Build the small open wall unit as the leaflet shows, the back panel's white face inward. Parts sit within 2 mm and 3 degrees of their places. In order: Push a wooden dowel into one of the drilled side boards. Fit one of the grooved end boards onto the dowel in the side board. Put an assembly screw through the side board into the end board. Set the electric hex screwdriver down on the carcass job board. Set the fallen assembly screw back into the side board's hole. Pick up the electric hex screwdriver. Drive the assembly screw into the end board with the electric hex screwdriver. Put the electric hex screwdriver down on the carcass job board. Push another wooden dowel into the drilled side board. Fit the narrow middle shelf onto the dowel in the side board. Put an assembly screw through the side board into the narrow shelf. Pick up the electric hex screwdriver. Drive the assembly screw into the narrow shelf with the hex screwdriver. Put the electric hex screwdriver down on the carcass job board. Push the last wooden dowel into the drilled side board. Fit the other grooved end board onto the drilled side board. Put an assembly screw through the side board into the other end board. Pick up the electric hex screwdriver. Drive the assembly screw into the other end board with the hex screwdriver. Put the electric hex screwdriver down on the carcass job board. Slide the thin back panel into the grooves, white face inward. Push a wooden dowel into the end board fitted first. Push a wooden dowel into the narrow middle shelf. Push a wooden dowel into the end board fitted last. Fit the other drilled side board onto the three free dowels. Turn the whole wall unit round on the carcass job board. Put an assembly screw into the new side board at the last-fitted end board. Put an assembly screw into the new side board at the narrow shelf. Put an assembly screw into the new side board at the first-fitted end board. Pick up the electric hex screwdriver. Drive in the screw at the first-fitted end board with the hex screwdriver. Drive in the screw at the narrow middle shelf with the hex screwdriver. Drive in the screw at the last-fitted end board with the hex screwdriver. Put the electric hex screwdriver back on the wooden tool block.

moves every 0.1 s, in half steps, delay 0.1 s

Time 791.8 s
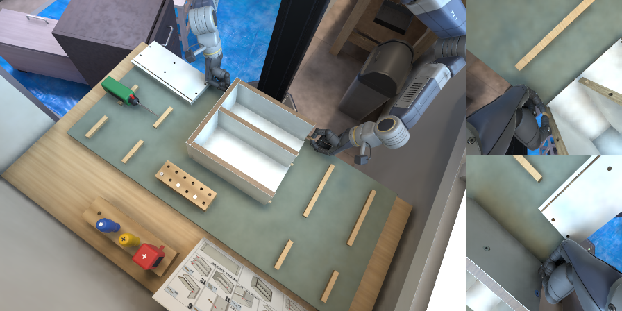C570 R508695379573550453450586513000t521544580i517546624m506543574r490540567l478539560e488665476 L573696340419530551483406528000t517465606i519446608m507455564r490458557l478458552e656633381

L495508504505500507500
Ri500502501
L496506503
Ri500502501 Lt501497499i500502499r500499500
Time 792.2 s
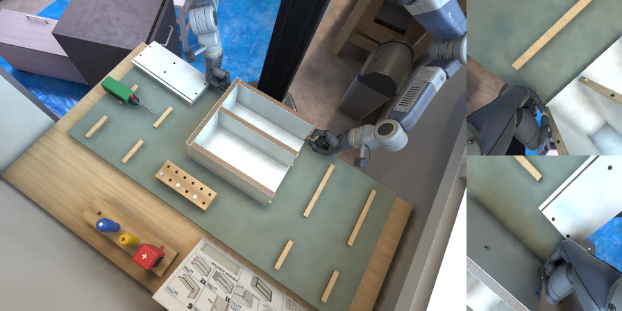C570 R508695379573550453450586513000t521544580i517547624m506543574r490540567l478539560e488665476 L573697340418525551487404526000t517465606i519447607m507455564r490458557l478458552e656634382

hold
hold
Ri499500500
hold
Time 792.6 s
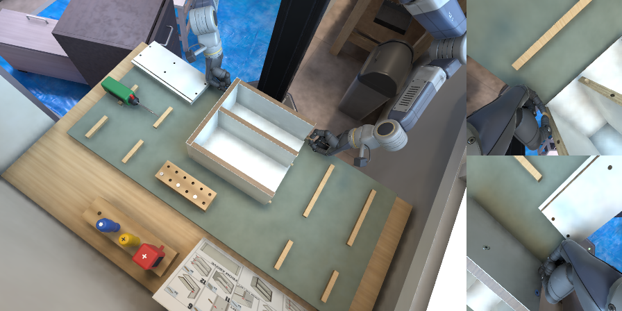C570 R508695379573550453450586513000t521544580i517548625m506543574r490540567l478539560e488665476 L573697340418526551486405526000t518465606i519447608m507455564r490457558l478458552e656634382

R497502501
hold
R497504501
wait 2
L495504504
R500502500
R501502498 L493504505
R503502499i500499500
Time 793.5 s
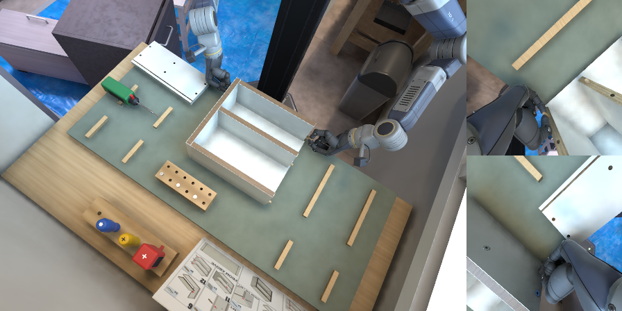C570 R508695379573550453450586513000t521544580i517549625m506543574r490540567l478539560e488666476 L573697340418526551486405526000t518465606i519447608m507455564r490457558l478458552e656634382

R503504499
R504504497
L495504504
hold
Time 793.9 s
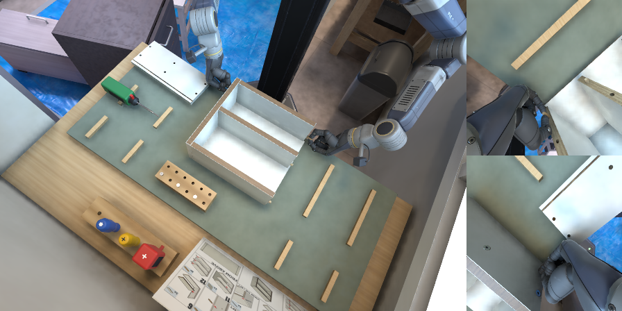C570 R508695378573550453450585513000t521544580i517548625m506543574r490540567l478539560e489666476 L573697340418526551486405526000t518465606i519447608m507455564r490457558l478458552e656634382

hold
R503502499 L495504506t501494498i501505497
L492504507t502490496i502508495
Ri500498499 L491504509m500500499r500500499
L489504508t501489495i501509494l500500499
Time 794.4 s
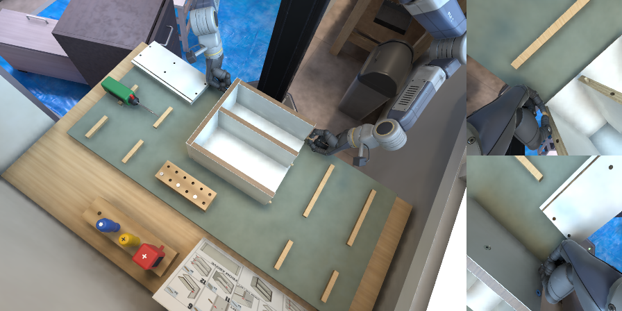C570 R509695378573550453450585513000t521544580i517549625m506543574r490540567l478539560e489666476 L572697340418526551486404526000t518465606i521447608m507455564r490457557l478458552e656635382

Ri501497499
L490502506m500500499r500499499
Ri500499500
Ri500498499
Ri500497499
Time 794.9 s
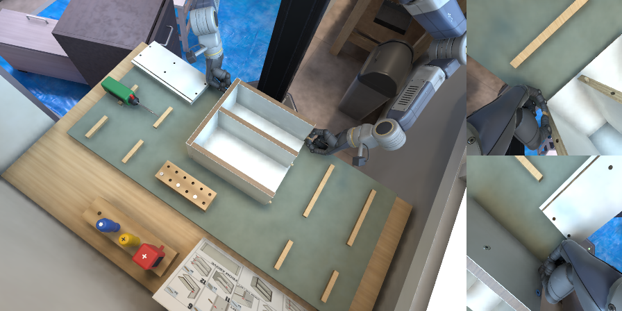C570 R508695378573550453450585513000t521544580i517549625m506543574r490540567l478539560e489666476 L572697341418525551487404526000t518465606i522447608m507455563r490457556l478458551e655635382

Ri501496499
Ri500498499
Ri501497499 Lt503490496i499510494
Ri500498499
